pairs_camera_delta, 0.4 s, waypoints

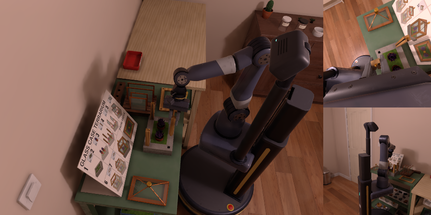R 53 68 1146, -14 90 42, -98 -20 9, 20. Base. Camera 1143, 5 -64 -77

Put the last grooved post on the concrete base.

position x=-11 y=+54 z=+7 rotation rx=-0.2 ry=-3.5 rz=-4.0 grip=-20 | base forward=+0 left=+0 turn_left=+0.0
